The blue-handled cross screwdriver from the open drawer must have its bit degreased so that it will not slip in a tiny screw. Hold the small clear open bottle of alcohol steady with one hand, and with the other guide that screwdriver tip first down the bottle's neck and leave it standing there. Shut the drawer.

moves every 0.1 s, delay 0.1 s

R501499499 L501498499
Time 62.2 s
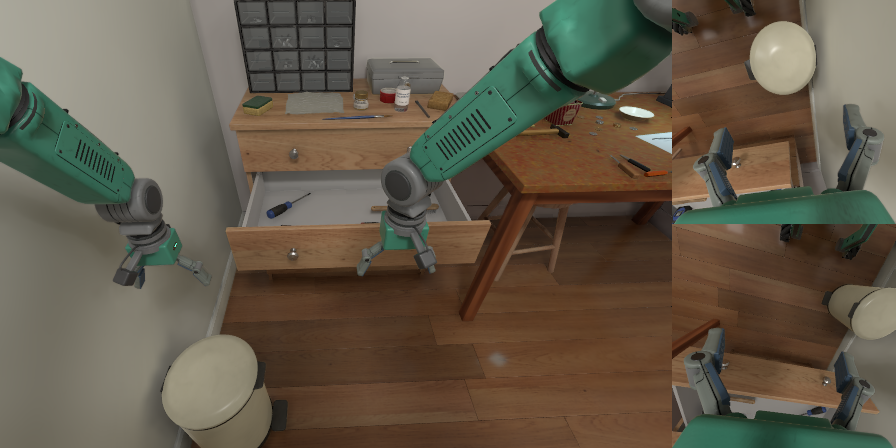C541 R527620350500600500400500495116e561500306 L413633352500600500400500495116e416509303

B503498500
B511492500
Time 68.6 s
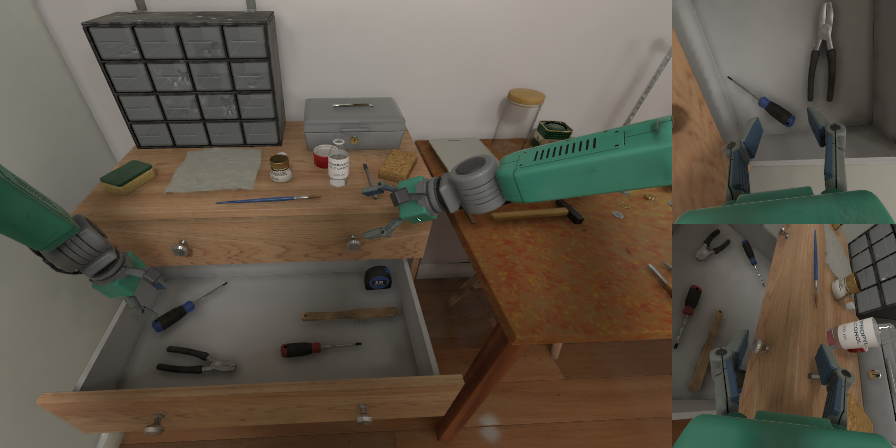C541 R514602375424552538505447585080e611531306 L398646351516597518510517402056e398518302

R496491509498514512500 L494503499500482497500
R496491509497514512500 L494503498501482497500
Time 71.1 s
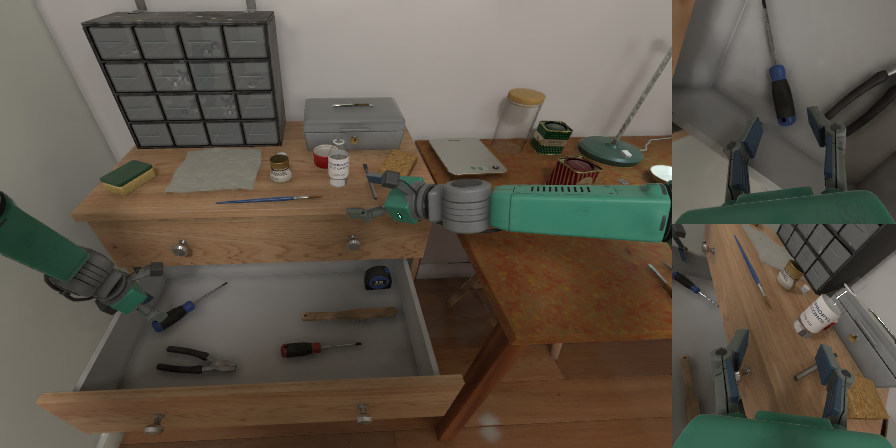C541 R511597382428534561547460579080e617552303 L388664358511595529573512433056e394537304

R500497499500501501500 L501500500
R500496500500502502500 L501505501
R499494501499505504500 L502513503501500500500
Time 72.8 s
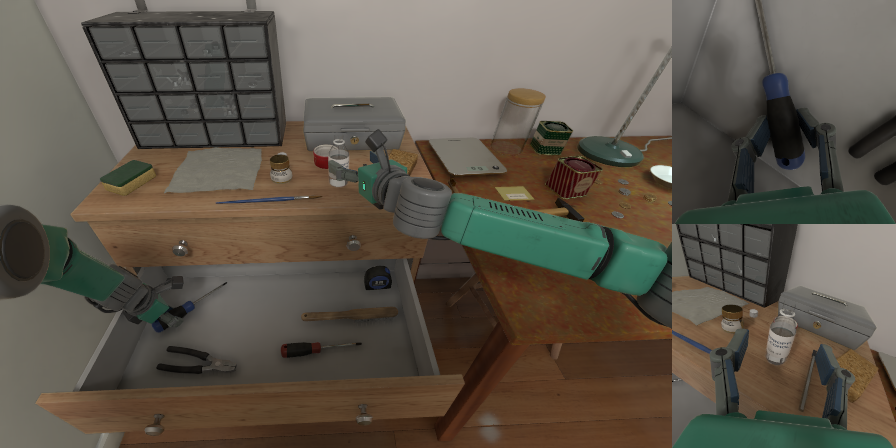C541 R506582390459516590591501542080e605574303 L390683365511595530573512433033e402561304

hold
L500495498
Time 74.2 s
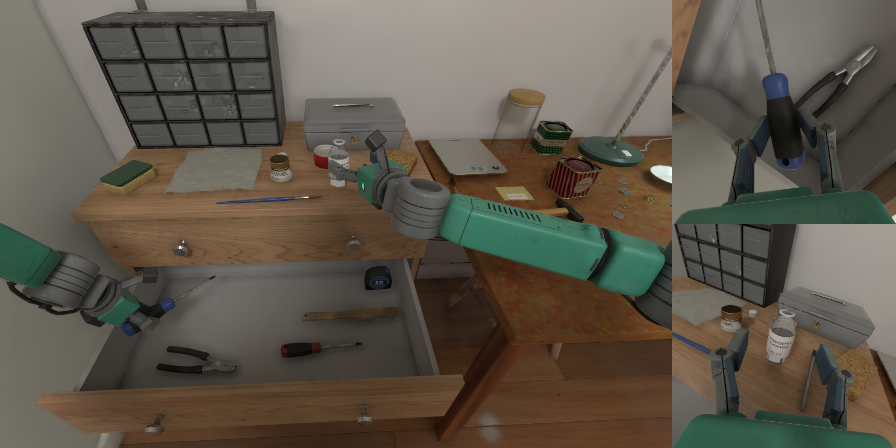C541 R506582390459515590591500542080e605574303 L397647342511595530573513433033e380516293

L504484487
L503490493
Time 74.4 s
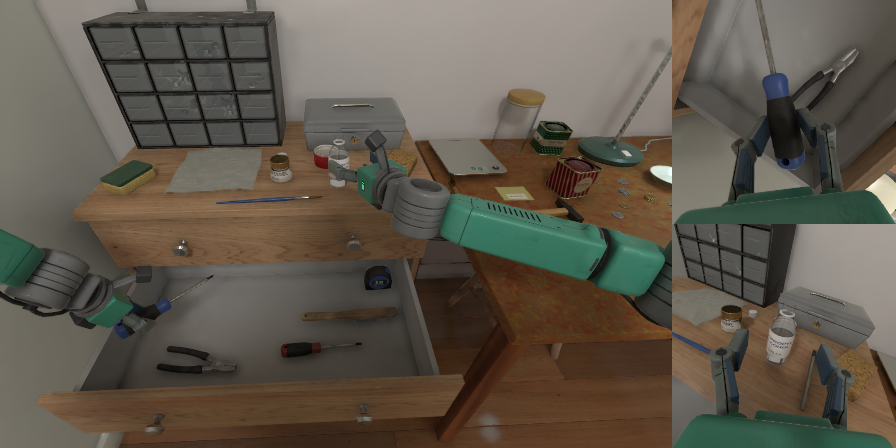C541 R506582390459515590591500542080e605574303 L398643338511595530573513433033e378513291

hold
hold
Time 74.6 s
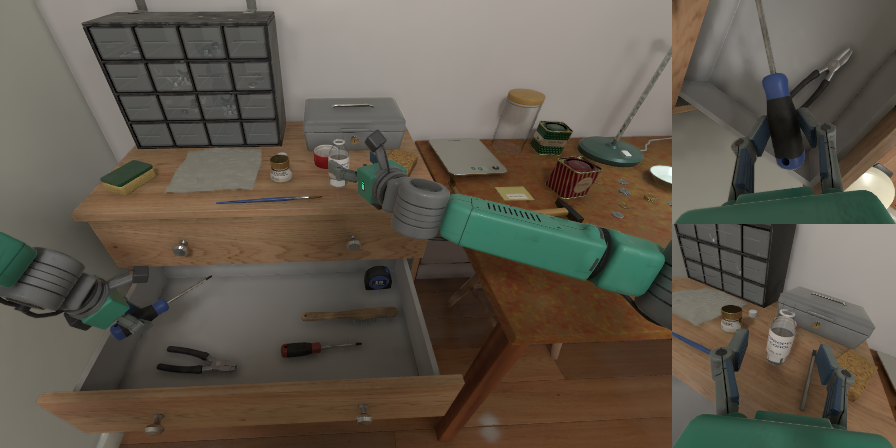C541 R506582390459515590591500542080e605574303 L398642337511595530573513433033e379512290

hold
hold
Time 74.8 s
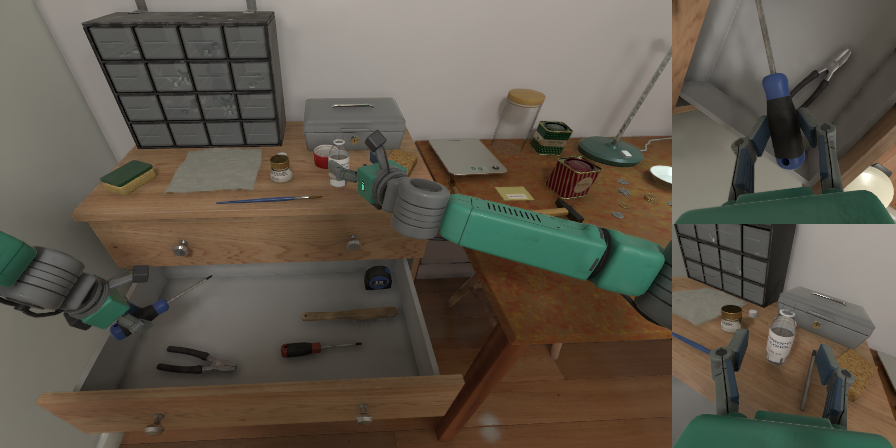C541 R506582390459515590591500542080e605574303 L398642337511595530573513433033e379512290

hold
hold
R502498499
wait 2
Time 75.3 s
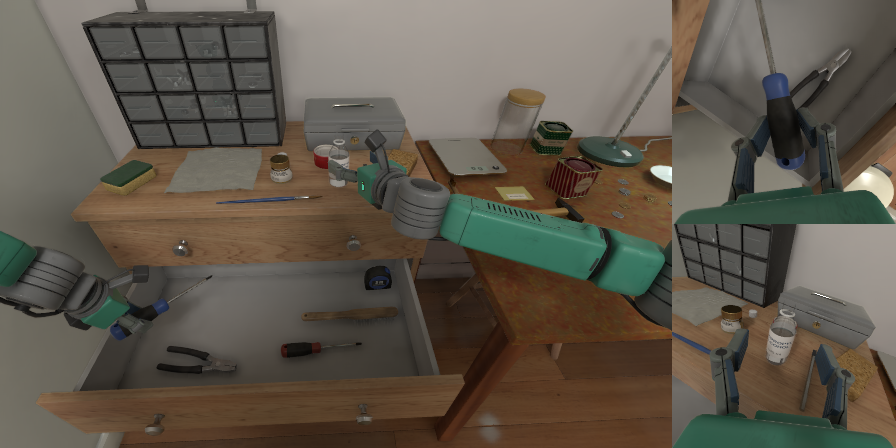C541 R506582390459515590591500542080e605574303 L398642337511595530573513433033e379512290

hold
R500500501 L501492500501501501500
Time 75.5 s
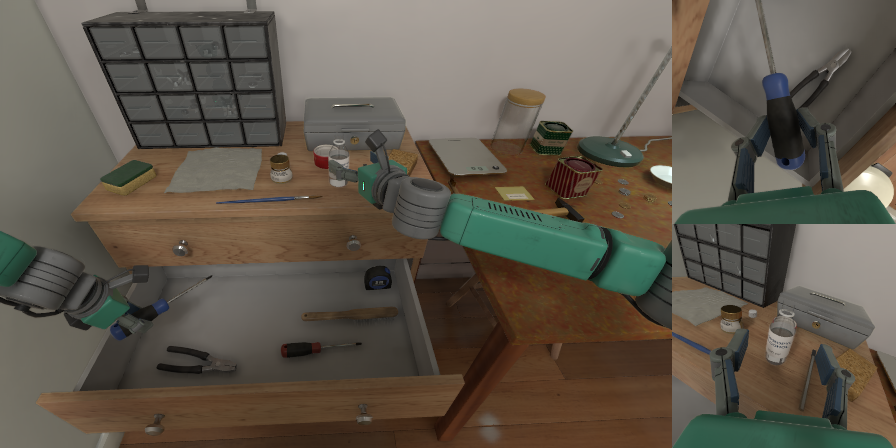C541 R506582390459515590591500542080e605574303 L398642337511595530573513433033e379512290

R498502504 L502485502502503502500
R496505508 L503474505504506504500
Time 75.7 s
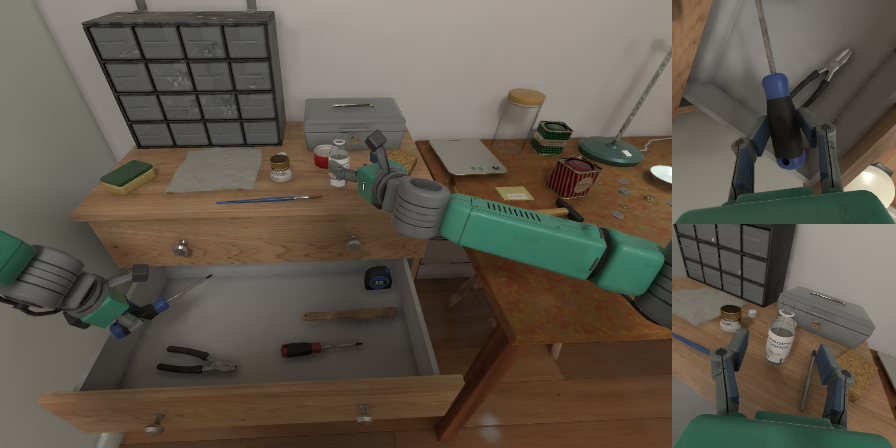C541 R506582391459515590591500542080e604575303 L399639338510595531572514432033e379510290

R495508512 L504464508506509506500
R493511515 L504454510507511508500
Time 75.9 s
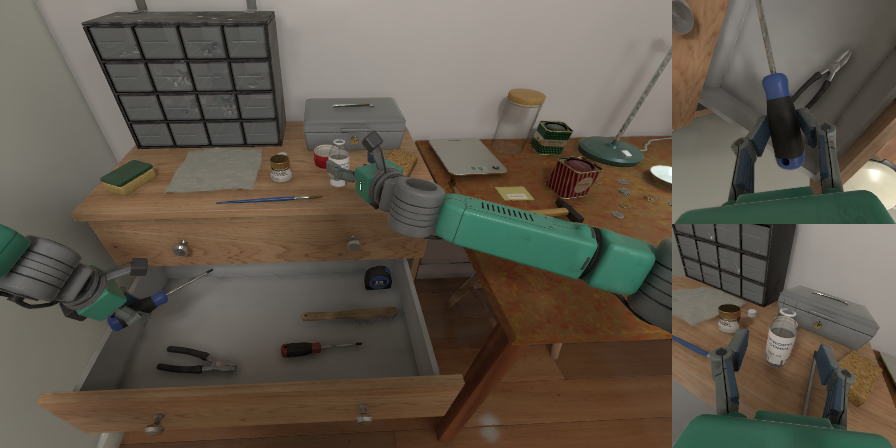C541 R505584393459515590591500542080e602575304 L399632339508594534566520428033e381504288

R492512518 L505448512507512509500
R492511518 L505445513508512510500
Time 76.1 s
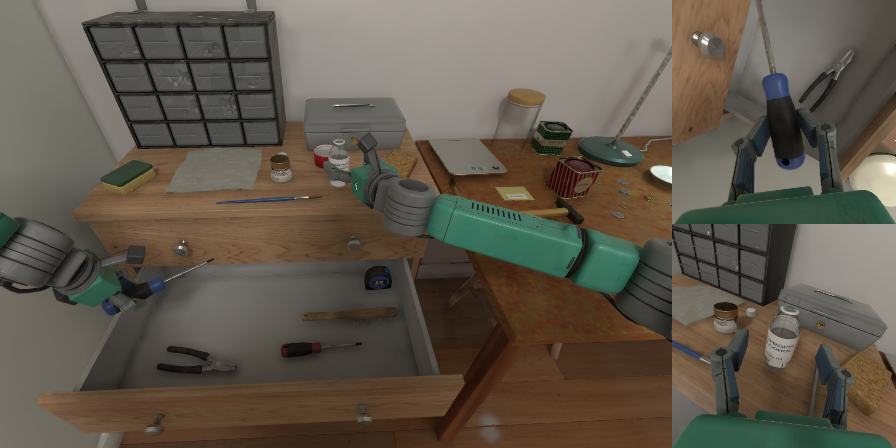C541 R503587398459515590591500542080e598576305 L400621342505592539558528424033e385495285

R493508517 L505446513508513510500
R494505514 L506448513508513510500
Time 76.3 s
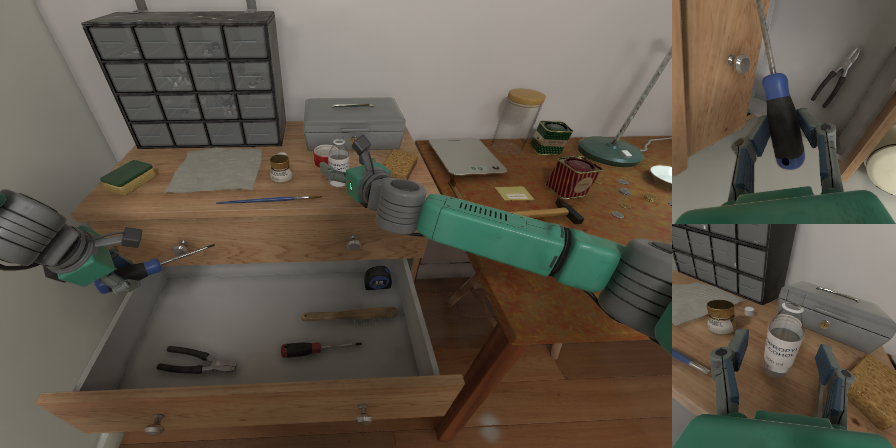C541 R501590402459516590591500542080e594577306 L401610345503590544548537420033e390486281

R494502513500499500500 L507450513508513510500
R496501511 L509453513508513510500
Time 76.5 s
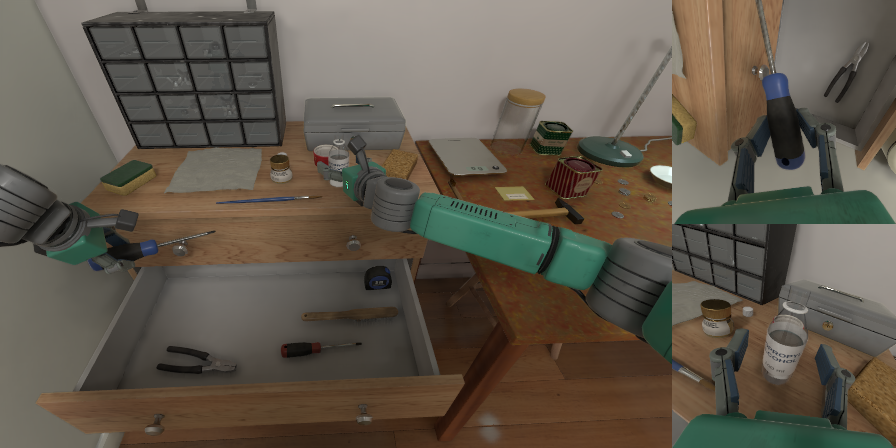C541 R499591405458515590591500542080e591577307 L402600348500587549537545419033e395479278

R496500509 L511457513508513509500
R498500505 L514462514508513509500
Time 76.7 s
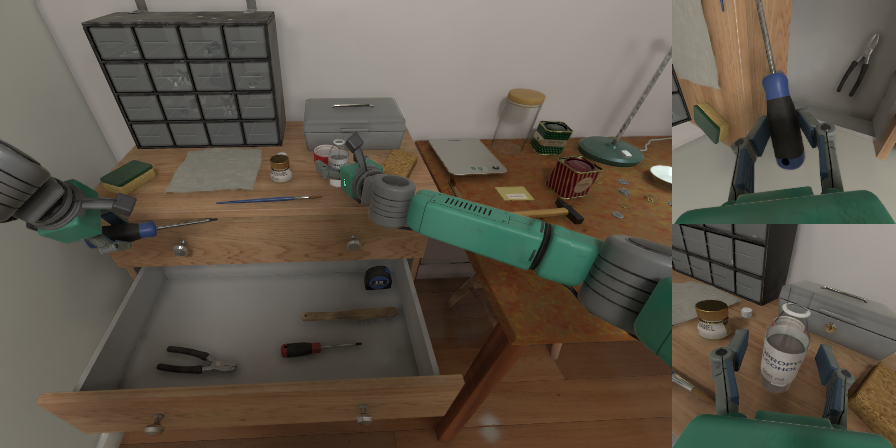C541 R498591407458516589591500542080e589577307 L404591351499584554526552418033e399474274

R499499503500500500460 L515466515509514510500
L517469515509514510500
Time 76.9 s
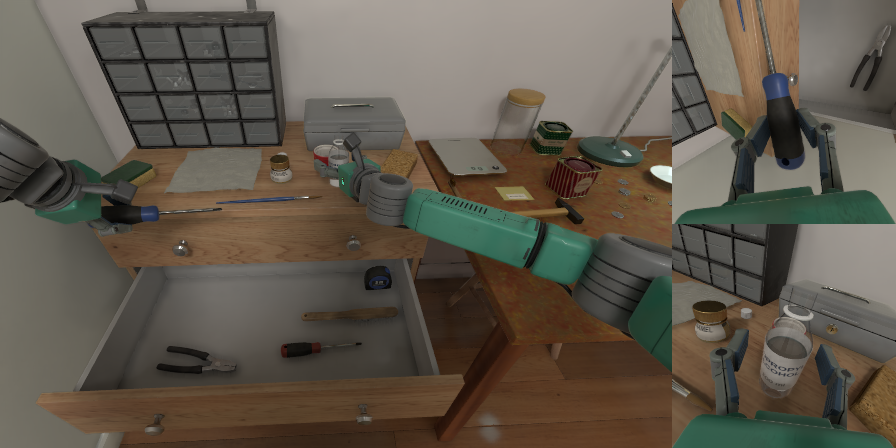C541 R498591408458516589591500542080e588577308 L407584355499581559513558420033e402471271

L519472515509513509500
L519473515509513510500
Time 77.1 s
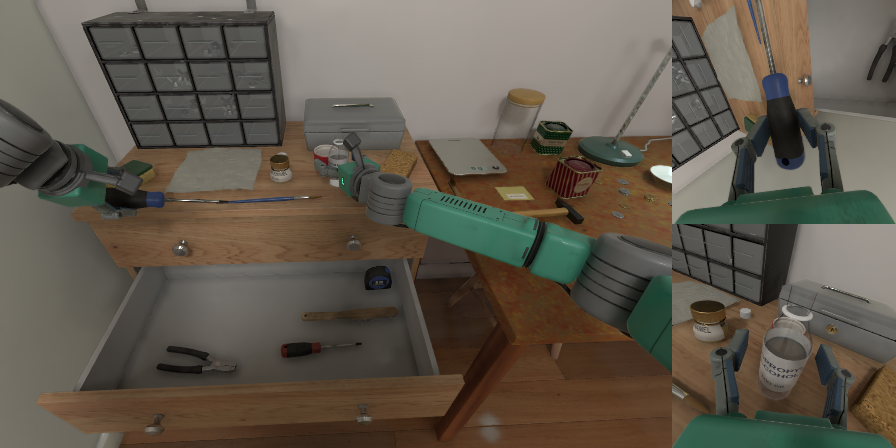C541 R498591408458516589591500542073e588576308 L411578358499577564501564423033e403470270

L519473515508514510500
L519473515508514509500
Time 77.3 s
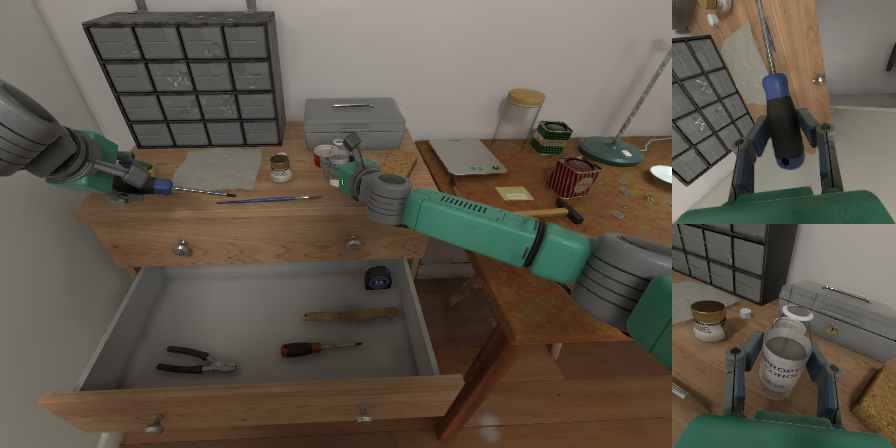C541 R498591408458516589591500542041e588576308 L415573361500573568488568428033e405468269

L520473515509514509500
L519474514509513510500
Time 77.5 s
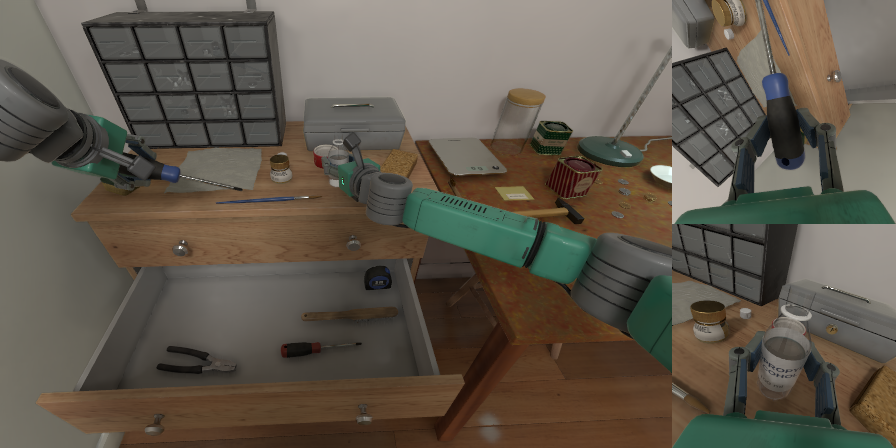C541 R498591408458516589591500542041e588576308 L419567365503569573476571434033e406467268

L519473514508513510500
L519472515508514509500
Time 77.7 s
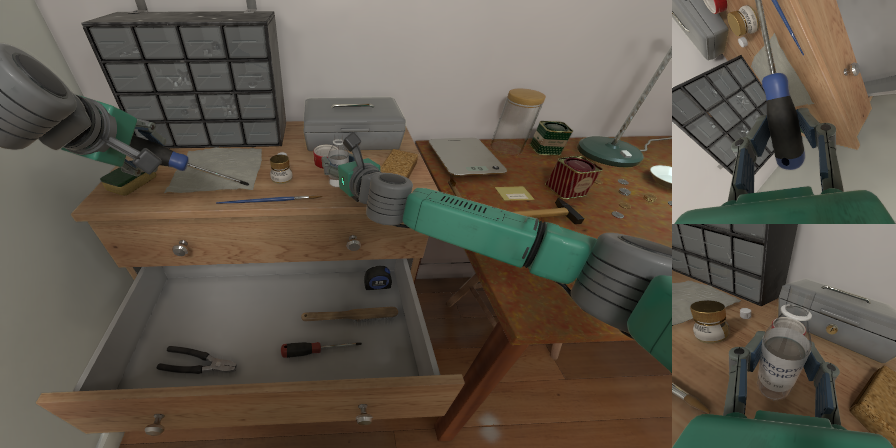C541 R498591408458516589591500542041e588576308 L423562368505565576464572441033e407467267

L520473515509514509500
L518474514509513509500
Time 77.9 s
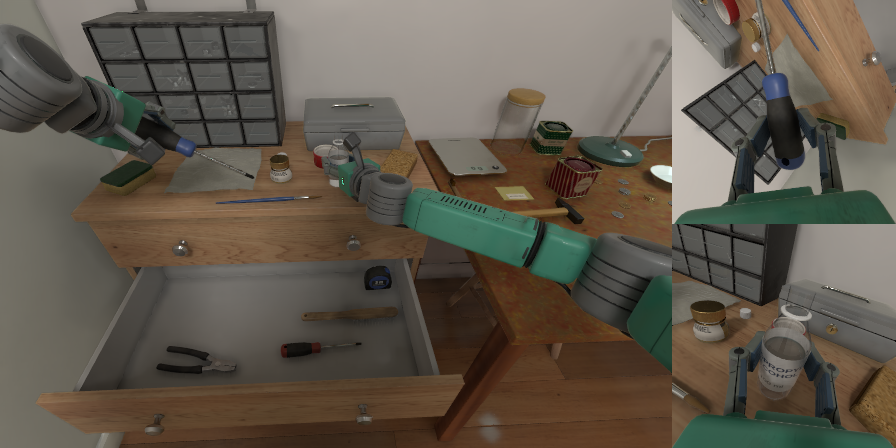C541 R498591408458516589591500542041e588576308 L427556372509560579453573450033e407466267

L519474514509513510500
L519473514509514510500
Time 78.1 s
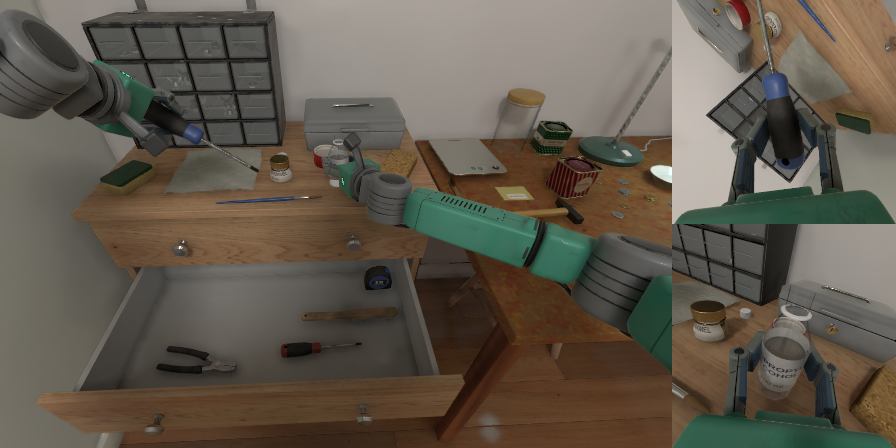C541 R498591408458516589591500542041e588576308 L431551375512556582443572460033e407466267

L520473514508514510500
L519473515508514509500
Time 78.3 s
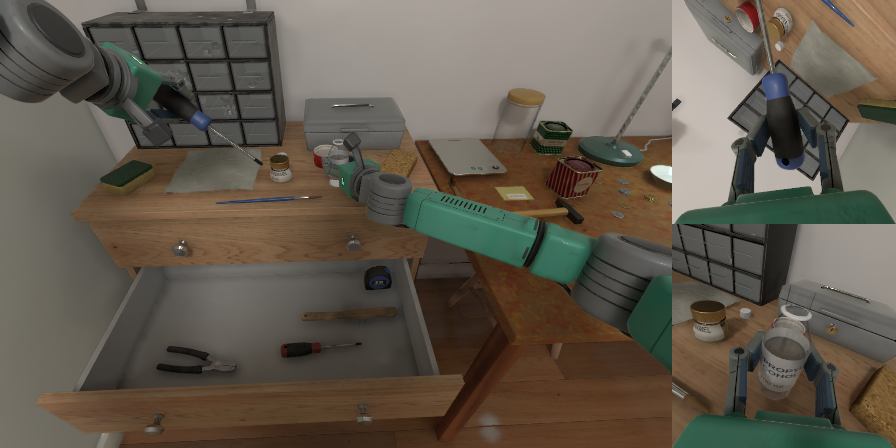C541 R498591408458516589591500542041e588576308 L435546378517552584434569470033e407466267

L519473514508514509500
R500498499 L518474514509513509500
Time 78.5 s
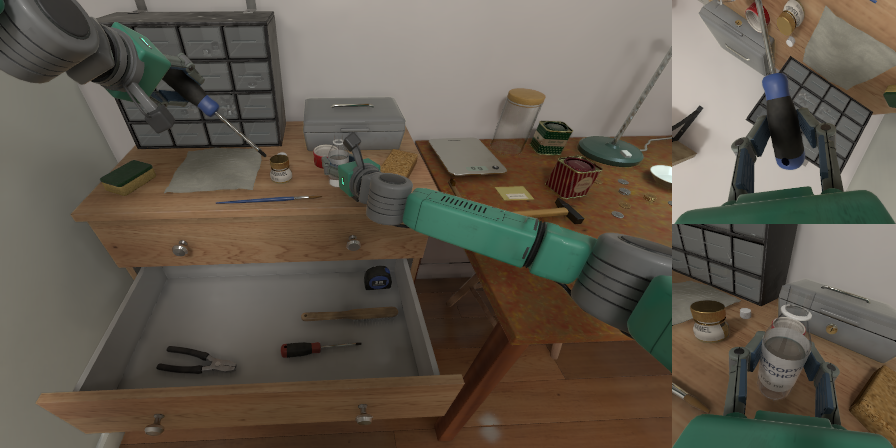C541 R498591408458516589591500542041e588576308 L439540382522549584427566481033e405467267

L520474514509513510500
L522477513509514510500
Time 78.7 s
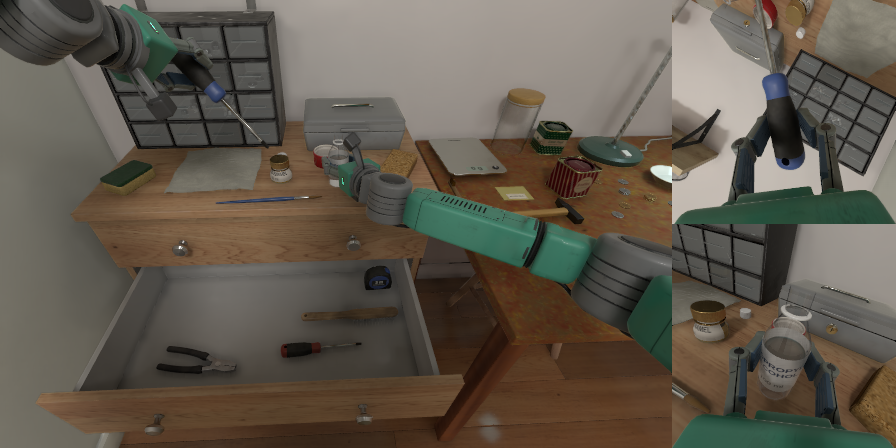C541 R498591408458516589591500542041e588576308 L443535385527545585421561493033e405468268

L524479513508514509500
L527483512508514509500
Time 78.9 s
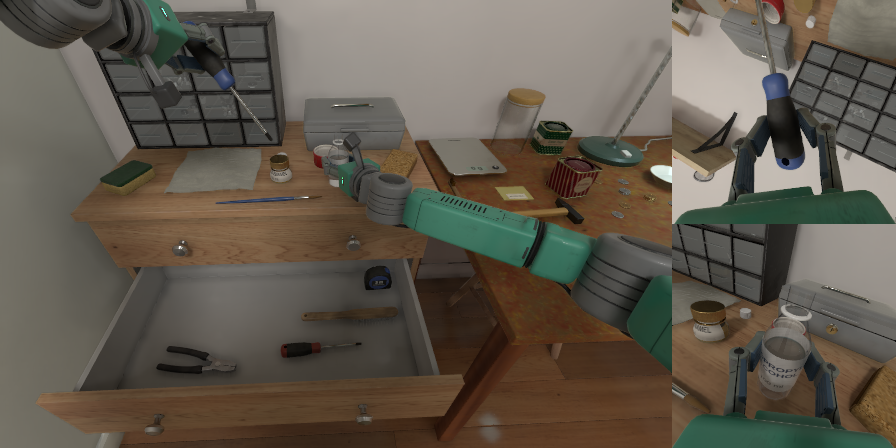C541 R498591408458516589591500542041e588576308 L448531388533542585417555505033e403470270

L531487512509514510500
L534491511509513510500
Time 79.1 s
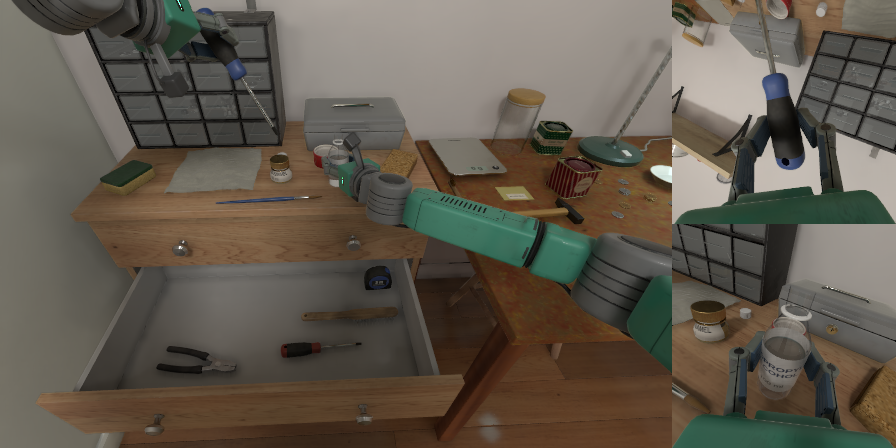C541 R498591408458516589591500542041e588576308 L455529391538540583414548517033e403473274

L536494511509513509500
L538495510508514509500
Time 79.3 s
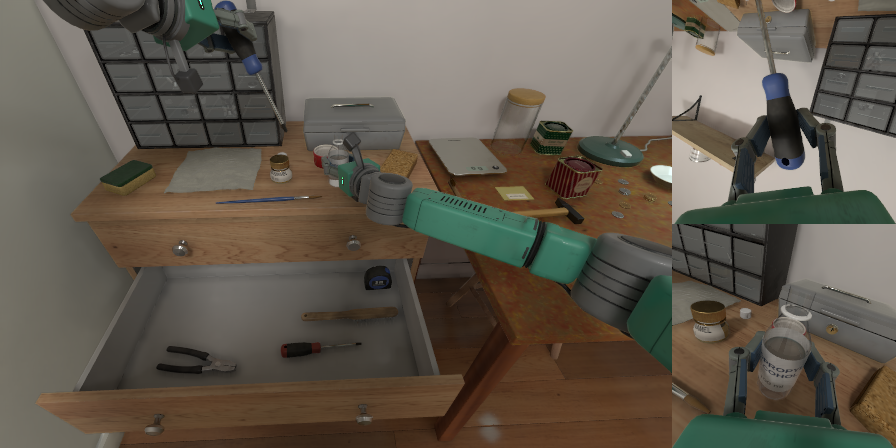C541 R498591408458516589591500542041e588576308 L462527394544537582413540528033e404476278

L538496510508514509500
L538496510509514509500
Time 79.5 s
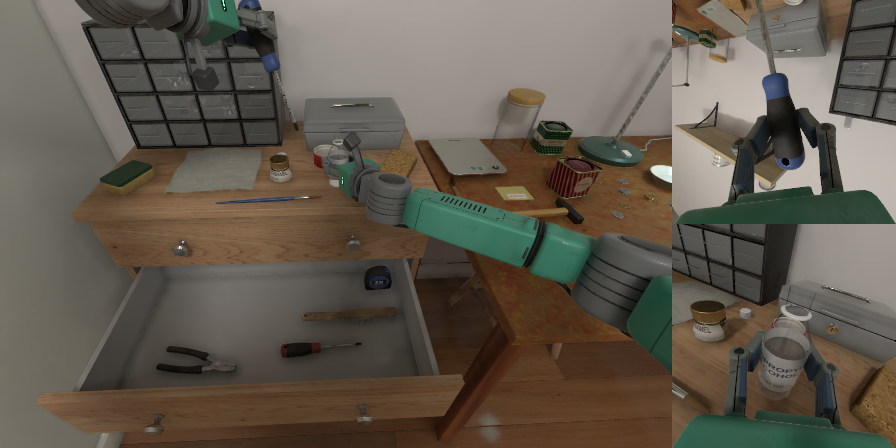C541 R498591408458516589591500542041e588576307 L471527397549536579414532539033e405480282

L538497510509514510500
L538497510508514510500
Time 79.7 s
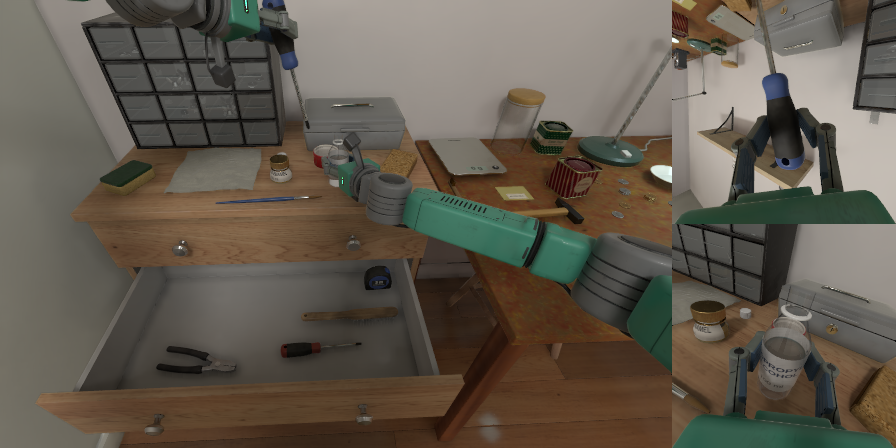C541 R498591408458516589591500542041e588576307 L479527399555535576416523550033e406485287

L538496510508513509500
L537497510509513509500
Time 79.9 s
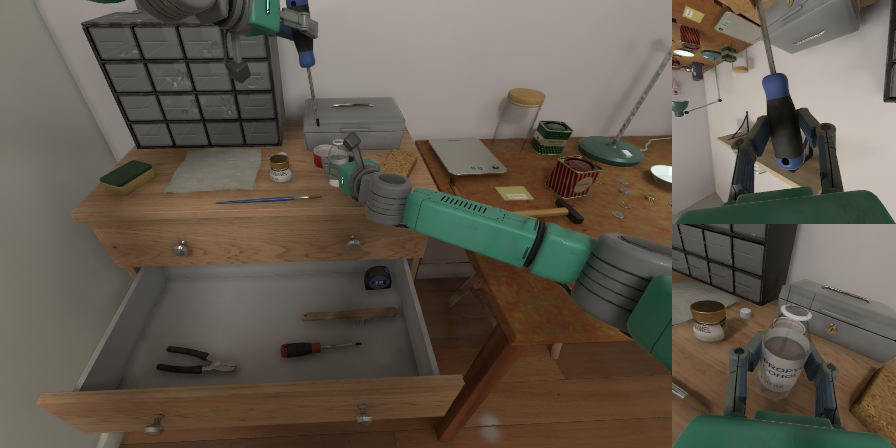C541 R498591408458516589591500542041e588576307 L487526402560535572421514559033e409491292

L535498509508513508500
L525503506506509506500
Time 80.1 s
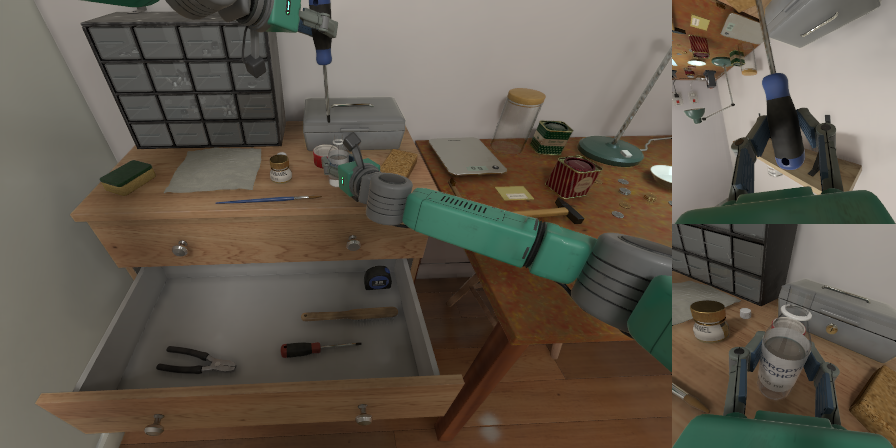C541 R498591408458516589591500542041e588576307 L495526404564535568426505567033e412498297

L514507502504505504500
L506507499
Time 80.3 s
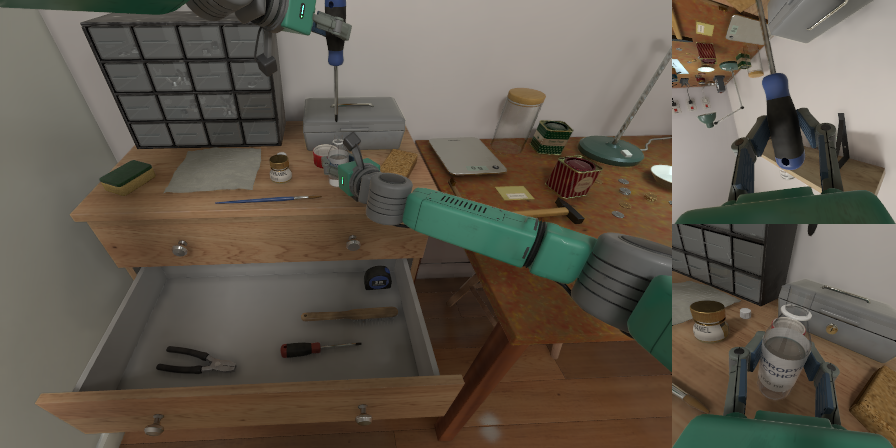C541 R497591408458516589591500542041e588576307 L498528405566535567429500570033e413502299

L502506498501501500500
hold
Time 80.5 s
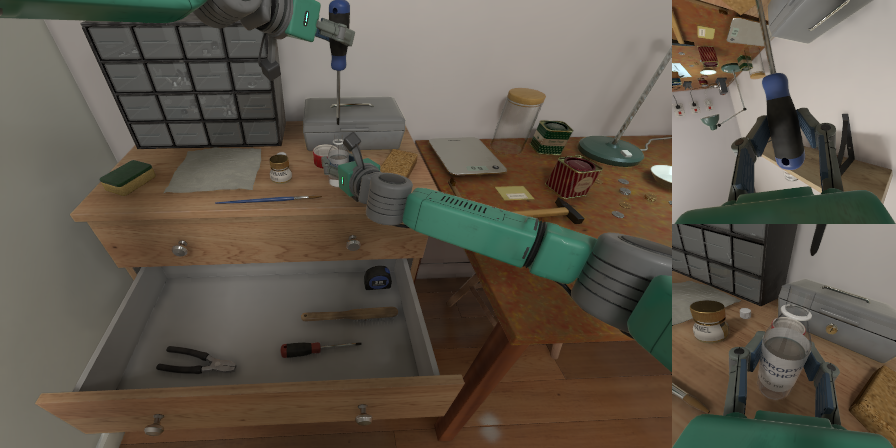C541 R498591408458516589591500542041e588576307 L499530405566535566429499571033e413503300

hold
hold
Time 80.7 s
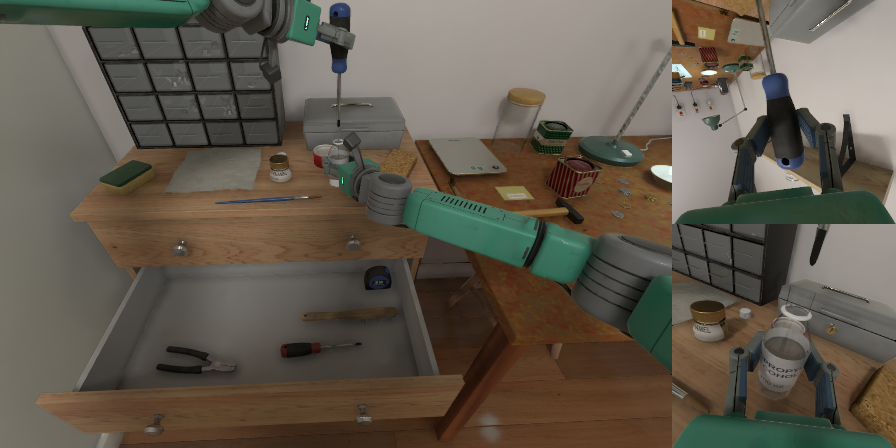C541 R498591408458516589591500542041e588576307 L499530405566535566430499571033e413503300

hold
hold
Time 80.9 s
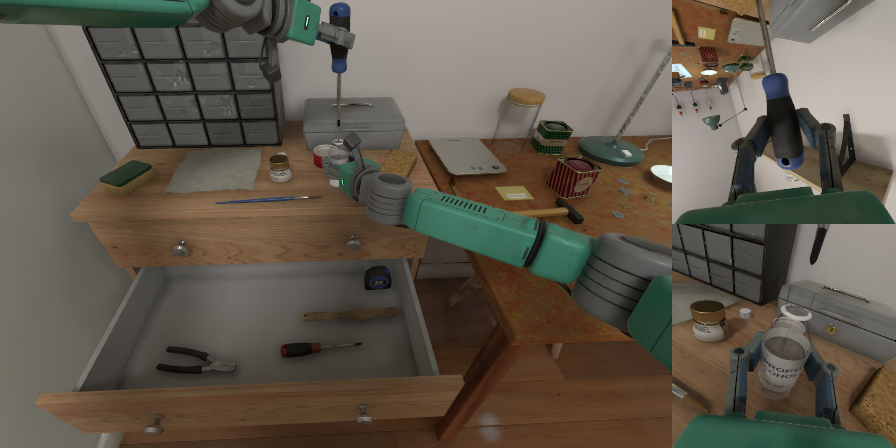C541 R498591408458516589591500542041e588576307 L499530405566535566430499571033e413503300

R499498498 L499498498
L499498497
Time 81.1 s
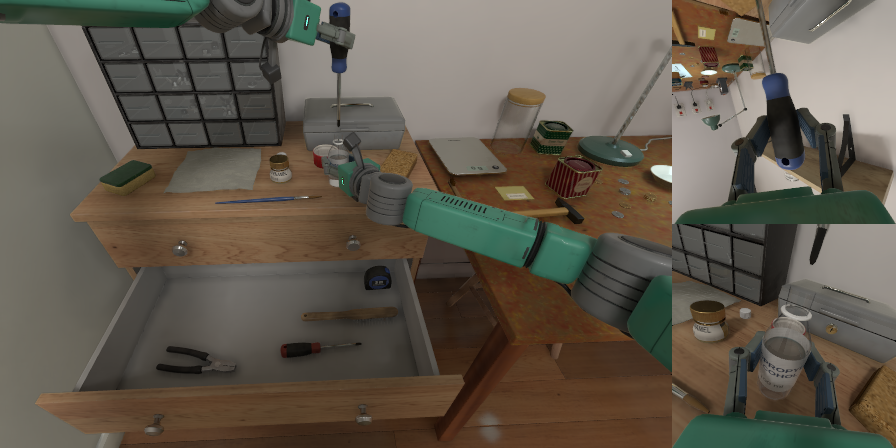C541 R497591408458516589591500542041e588576307 L499530405566535566430499571033e413503300

L499498497
R499498499
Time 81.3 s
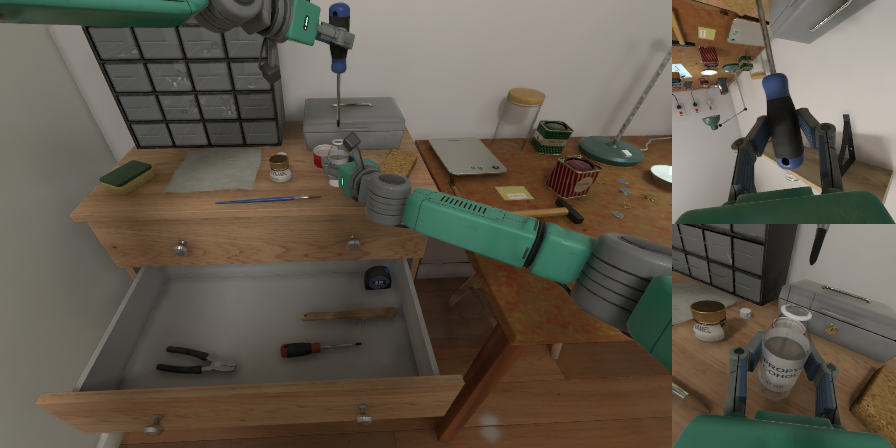C541 R497591408458516589591500542041e588576307 L498530405566535566430499571033e413503300

hold
hold
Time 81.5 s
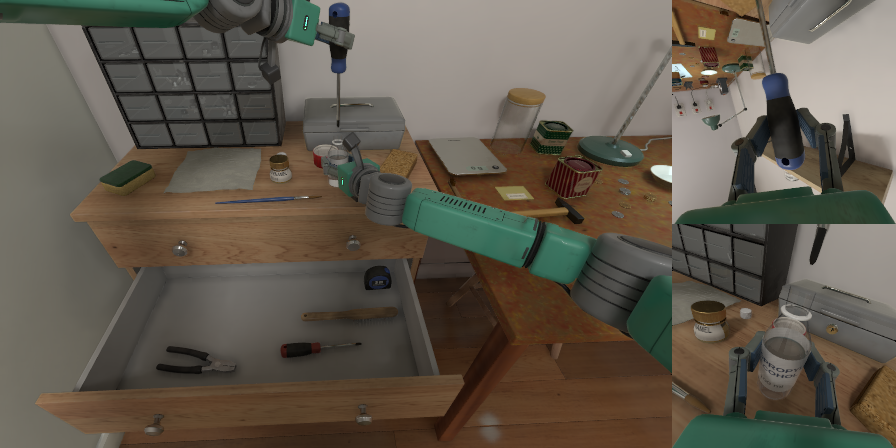C541 R497591408458516589591500542041e587576307 L498530405566535566430499571033e413503300

R500498499500500500493 L500499498
L500500498
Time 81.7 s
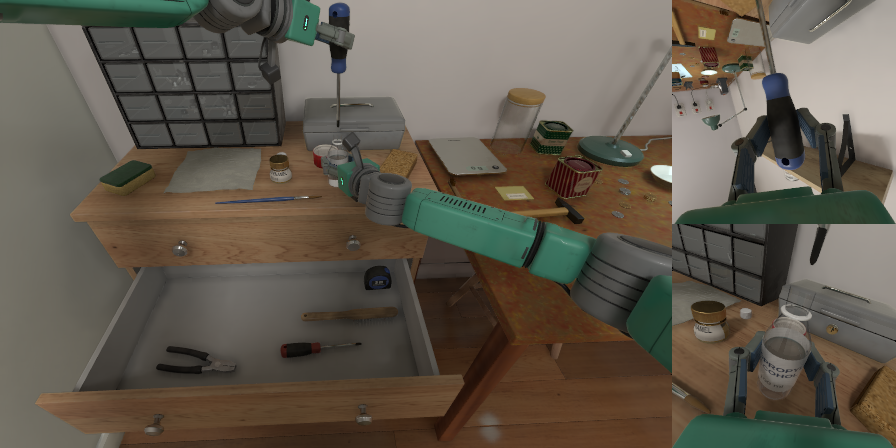C541 R497591408458516589591500542041e587576307 L498530405566535566430499571033e413503300

L499501498
L499501498
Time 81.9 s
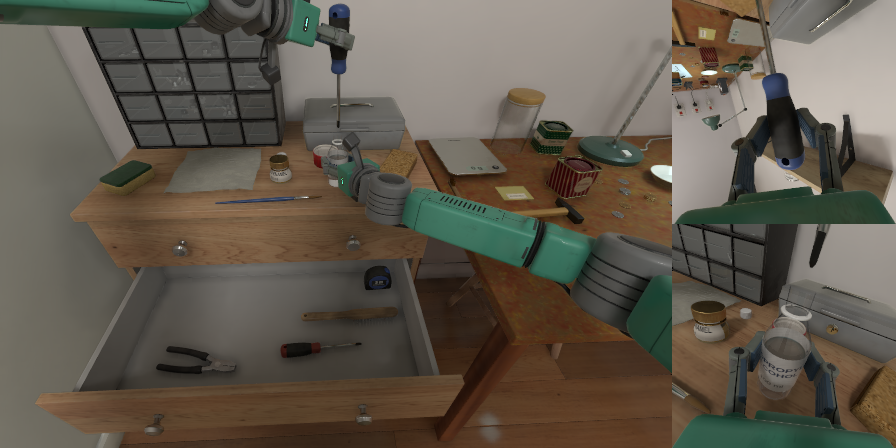C541 R497591408458516589591501542041e587576307 L498531405566535566430499571033e413503300

L499501499
L500502499
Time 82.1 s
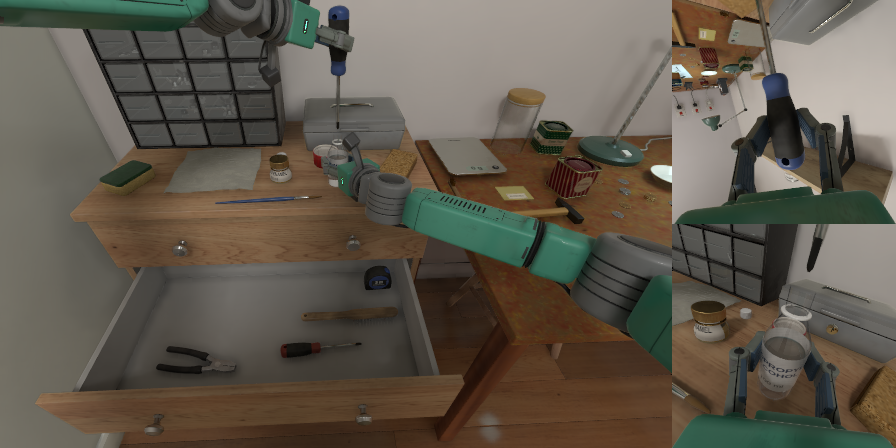C541 R497591408458516589591500542040e587576307 L498532405566535566430499571033e413503300

L500503498
L500504498
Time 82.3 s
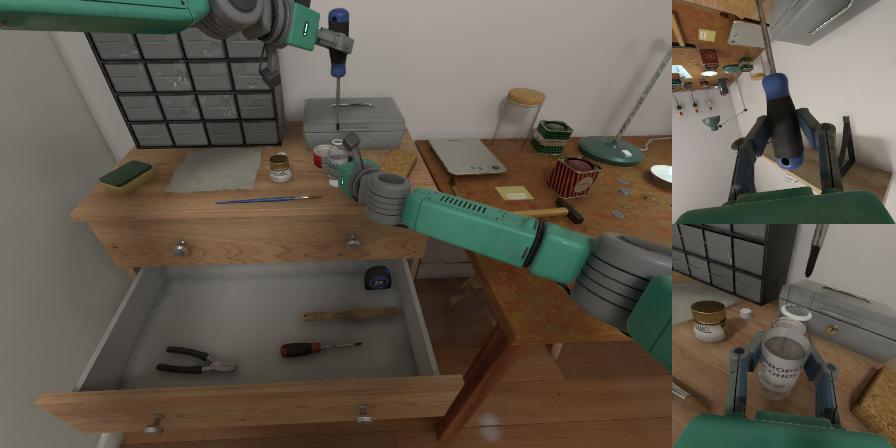C541 R497591408458516589591501542040e587576307 L498533405566535566430499571033e413504300

L499506498
L499510498
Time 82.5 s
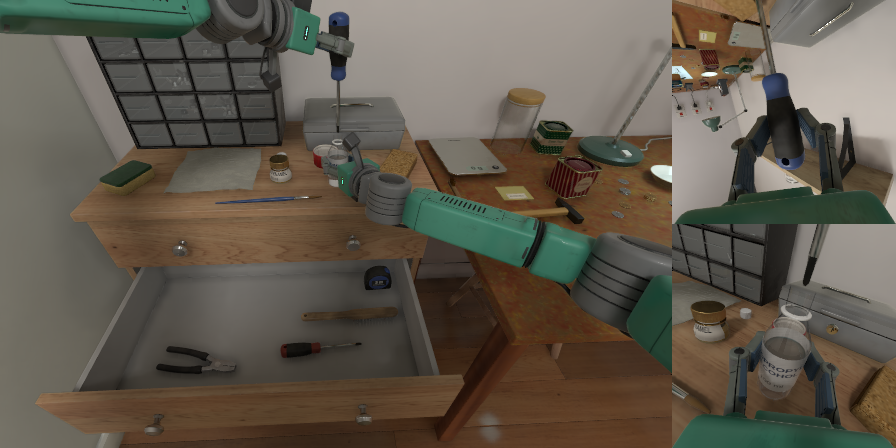C541 R497591408458516589591501542040e587576307 L498535405566535566430499571033e413505300

L499516498
L500522498
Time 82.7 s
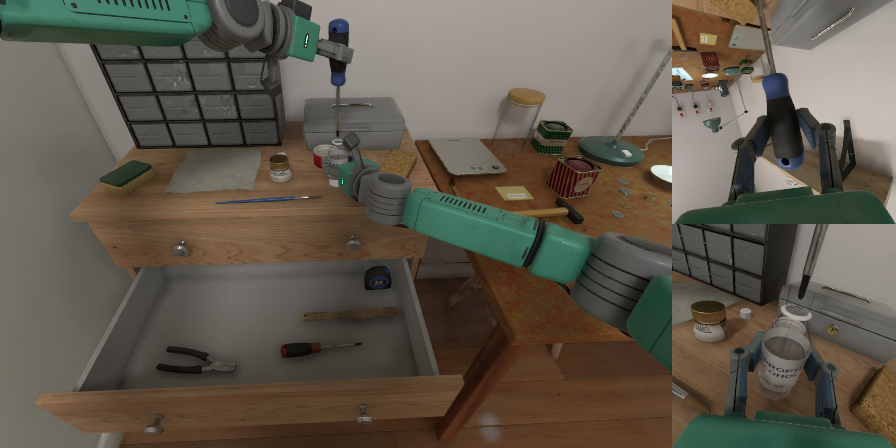C541 R497591408458516589591500542040e587576307 L498538405566535566430499571033e412506301

L500527498
L500530498
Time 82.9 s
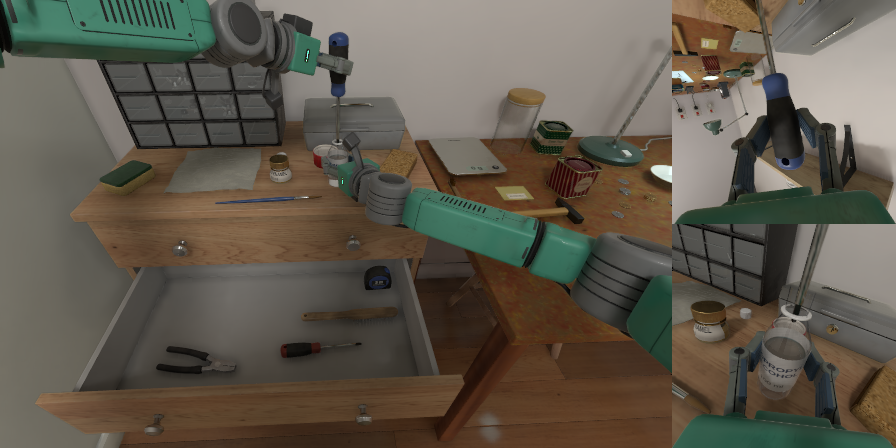C541 R497591408458516589591500542040e587576307 L498544405566535566430499571033e412509302

L499532498
L499530498
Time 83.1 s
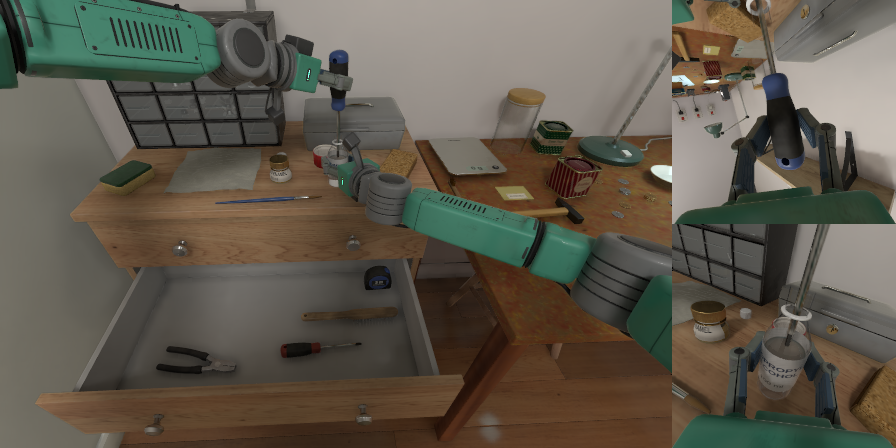C541 R497591408458516589591500542040e587576307 L498551405566535566429499571033e411513303

L500524498
L500518498
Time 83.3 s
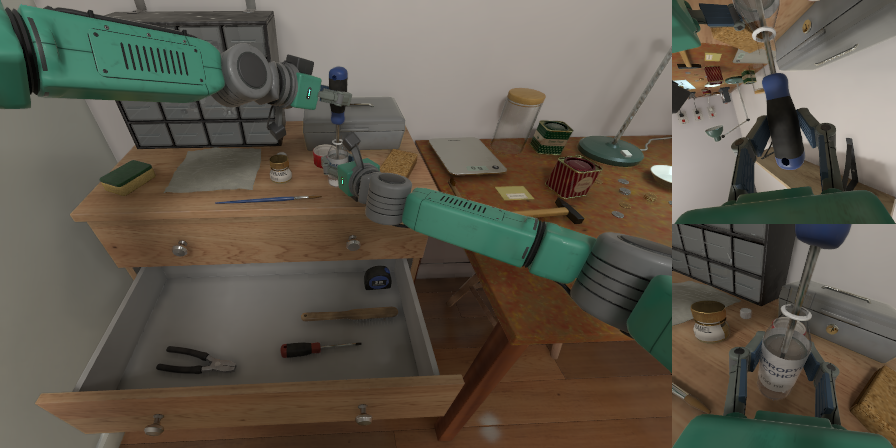C541 R497591408458516589591500542040e587576307 L498558405566535566430499571033e411516304

L500510498
L500505498
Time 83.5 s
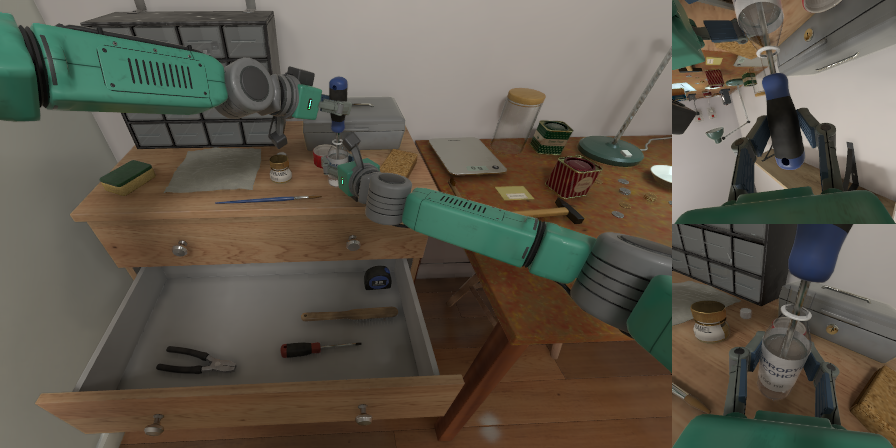C541 R497591408458516589591500542040e587576307 L498561405566535566430499571033e411518305

hold
hold
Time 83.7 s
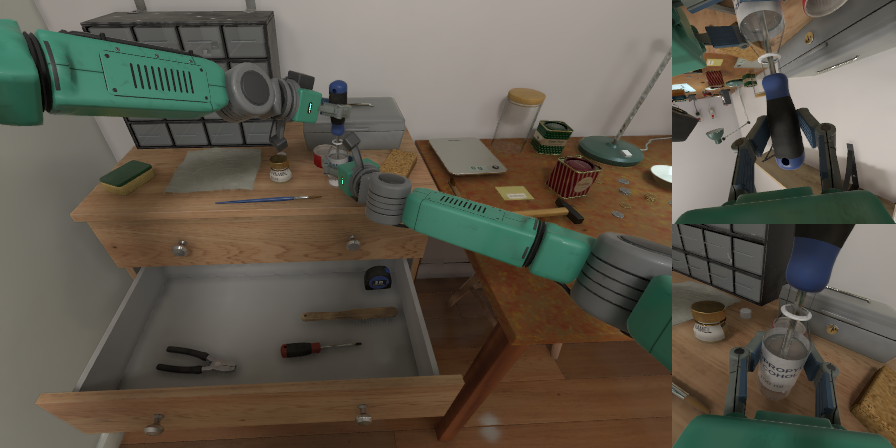C541 R497591408458516589591500542040e587576307 L498561405566535566429499571033e411518305

L500499498500500500534
hold
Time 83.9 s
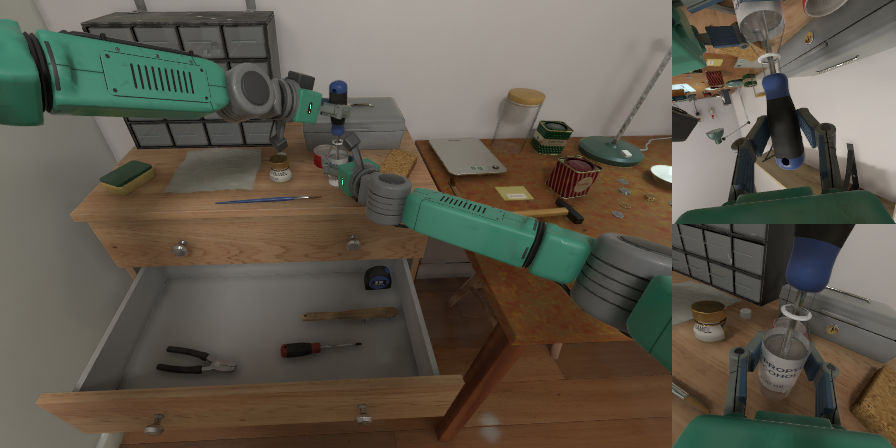C541 R497591408458516589591500542040e587576307 L498561405566535566429499571033e411518305

hold
hold
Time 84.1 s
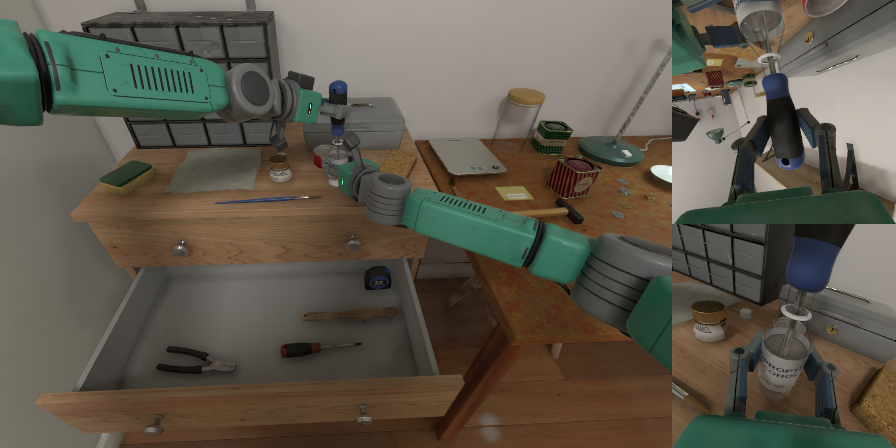C541 R497591408458516589591500542040e587576307 L498561405566535566429499571034e411518305

hold
hold
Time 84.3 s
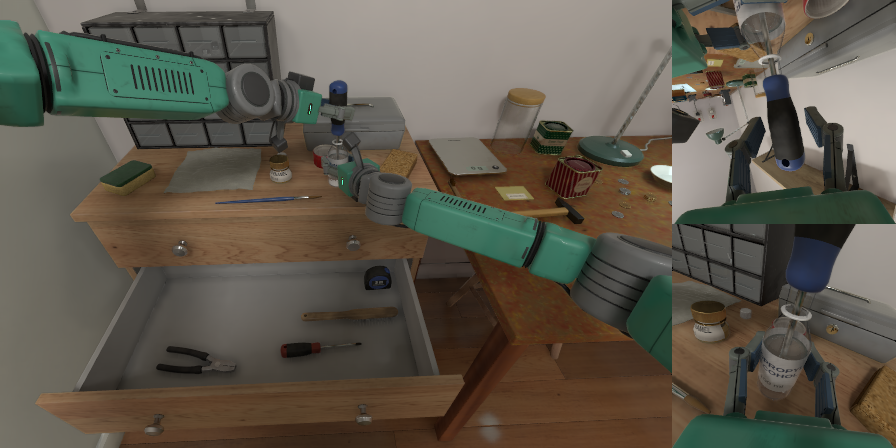C541 R497591408458516589591500542040e587576307 L498561405566535566429499571068e411518305

hold
hold
